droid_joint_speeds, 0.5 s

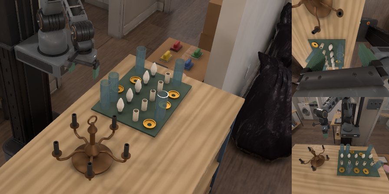R joints 33 16 99 0 65 45, 430 -239 326, 0 0 -100, -98 -21 0, 94. Torso joints 588. Base. Camera 1190 -1239 1259, -33 69 -64, 87 49 9

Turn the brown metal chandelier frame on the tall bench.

[0.15, 0.28, -0.09, -0.01, -0.20, 0.52, 0.00, 0.000, 0.000, 0.000, 0.000]
